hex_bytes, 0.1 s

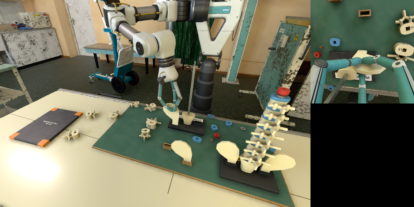R 79 383 583, 18 98 -7, -60 16 78, 5, tips 0 -7 198, 5 1 198, -12 7 200. Base. Camera 1253, 0 52 86, 100 1 0

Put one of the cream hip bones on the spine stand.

77A8427F9800800800FFF800800800800800800800800800800800800
